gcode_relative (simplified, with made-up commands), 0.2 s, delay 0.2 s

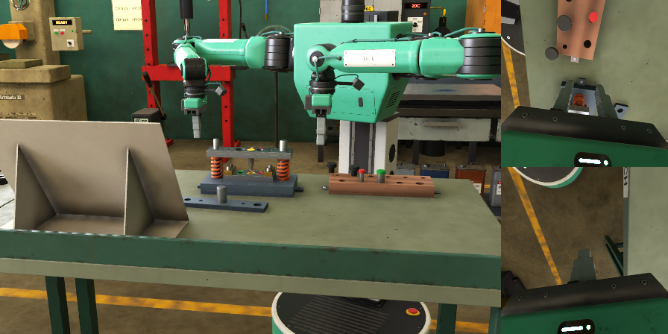R 355 -399 91, 0 1 -100, 92 39 0, 0. L 441 87 147, 2 -1 -100, 92 39 1, 38. Base. Camera 1749 728 474, -80 -53 -27, -55 84 -2

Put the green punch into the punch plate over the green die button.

T2 G91 G1 X-19.0 Y42.7 Z-13.1 A0.0 B0.3 C0.0 S37.5
